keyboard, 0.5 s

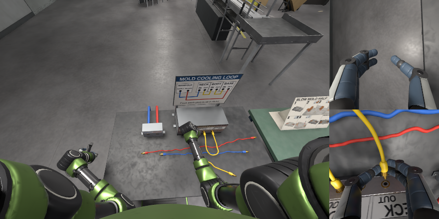R 201 914 352, -6 99 8, -100 -5 -6, 11, tips 0 -14 144, 12 14 147, -12 14 146. L -517 836 227, -49 75 45, 82 58 -6, 30, tips 0 24 145, 12 -23 147, -12 -23 147. Base. Camera 977, 0 82 57, 100 0 0

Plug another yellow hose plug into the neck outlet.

R> w16 x11
